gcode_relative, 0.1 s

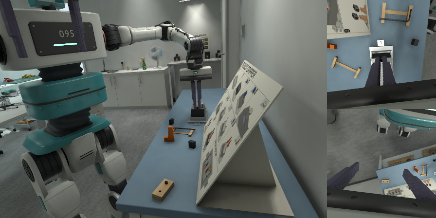R 300 -115 363, 0 0 -100, 0 100 0, 128. L 388 389 73, 0 1 -100, -87 -49 -1, 7. Base. Camera 811 -336 351, -62 72 -32, 78 62 -10

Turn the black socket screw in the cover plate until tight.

T2 G91 G1 X0.2 Y-0.2 Z0.3 A-0.1 B0.0 C-12.6 S0.0
